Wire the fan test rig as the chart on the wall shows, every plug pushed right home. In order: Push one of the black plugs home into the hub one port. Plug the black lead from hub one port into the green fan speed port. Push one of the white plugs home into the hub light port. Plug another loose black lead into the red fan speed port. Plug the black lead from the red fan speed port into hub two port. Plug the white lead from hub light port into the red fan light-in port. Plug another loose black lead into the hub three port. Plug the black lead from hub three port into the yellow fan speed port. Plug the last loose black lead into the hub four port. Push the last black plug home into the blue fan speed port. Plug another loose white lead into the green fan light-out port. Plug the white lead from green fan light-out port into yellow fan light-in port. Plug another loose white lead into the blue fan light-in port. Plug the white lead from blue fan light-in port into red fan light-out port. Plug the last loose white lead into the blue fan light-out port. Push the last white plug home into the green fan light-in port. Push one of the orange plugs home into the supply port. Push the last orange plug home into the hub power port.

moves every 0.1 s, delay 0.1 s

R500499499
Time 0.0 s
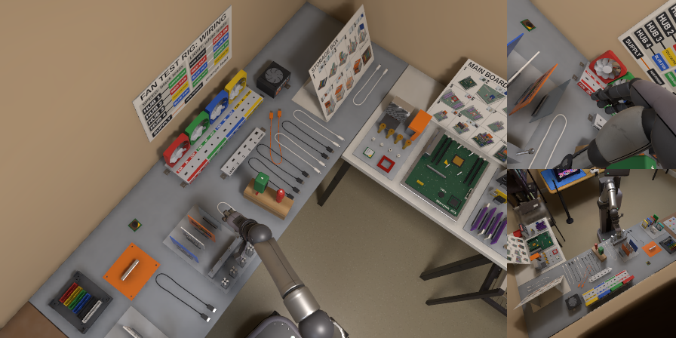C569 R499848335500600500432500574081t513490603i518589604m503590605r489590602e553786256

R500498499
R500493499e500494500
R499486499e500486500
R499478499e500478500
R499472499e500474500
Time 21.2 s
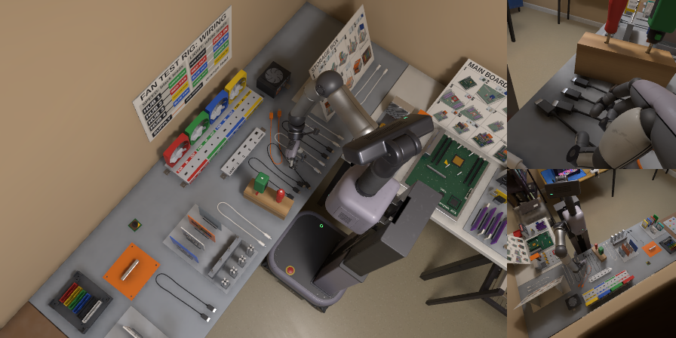C569 R565900414547579461435500424012t515522590i514557591m505536563r492534555e575796444

hold
R503498493502503503500
R507497486505505506500e512487505
R512496477508509510500e525483513
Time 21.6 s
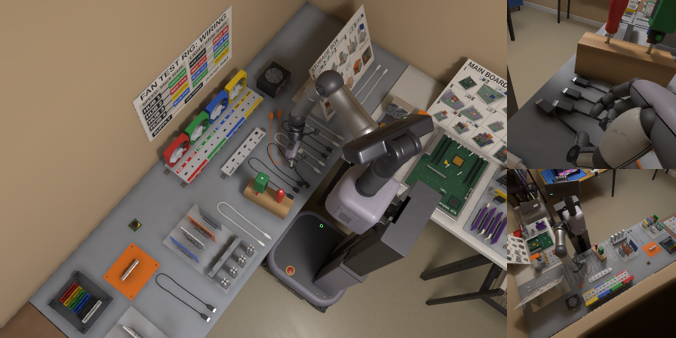C569 R566900413545580461434500424012t515522590i514557591m505536563r492534555e576796444

R516495471511512513500e539484521
R518495468513513514500
R518494468513512513500
R516495472511510510500
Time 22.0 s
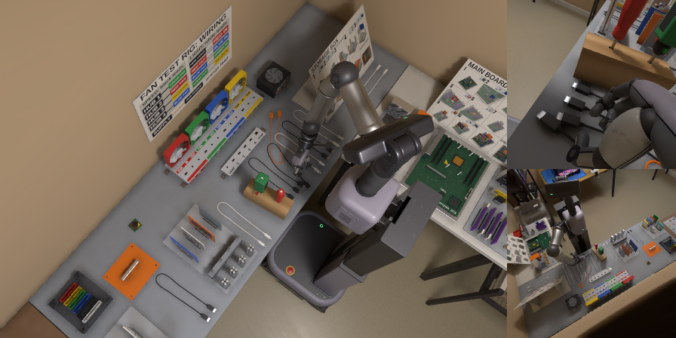C569 R570899404528590467425499434012t515522590i514557591m505536563r492534555e587791450

R512495478509508507500
R507497487506505504500
hold
hold
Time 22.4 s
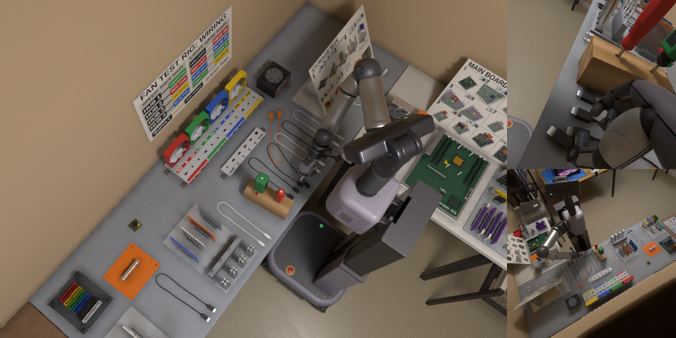C569 R573898398518595474420500440012t515522590i514557591m505536563r492534555e608797458

hold
hold
hold
hold
R498504502
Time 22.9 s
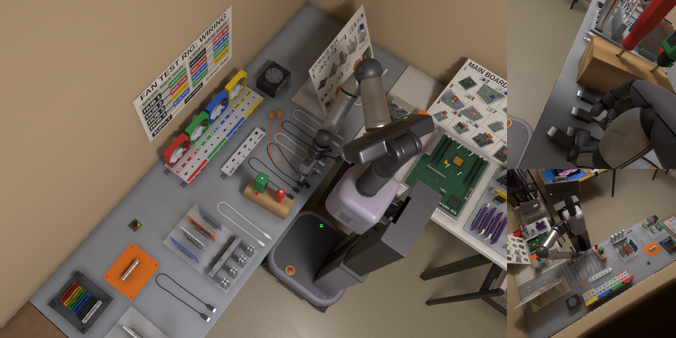C569 R573898398518595475419500441012t515522590i514557591m505536563r492534555e610798458

R496509505
R493515509
R491519511501501500500
R490521513
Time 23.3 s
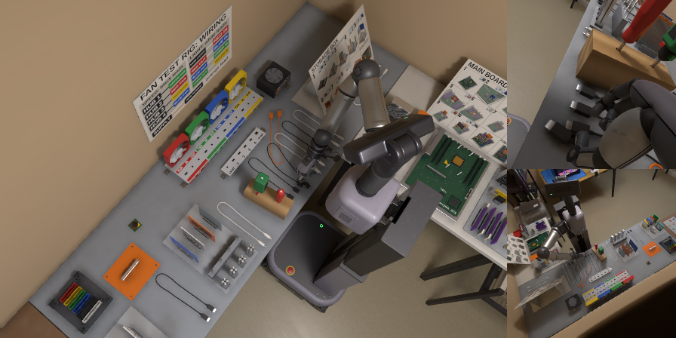C569 R572902400518595475419500441012t515522590i514557591m505536563r492534555e608799458

R491522513
R494524509
R497524502
R498519492
